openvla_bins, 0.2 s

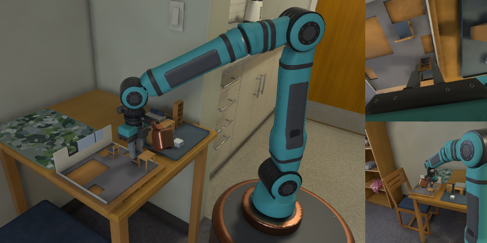R -162 107 1018, -5 88 48, 57 -37 74, 25. Camera 1395, 5 -88 -48

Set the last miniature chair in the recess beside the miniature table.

128 131 130 128 128 128 1
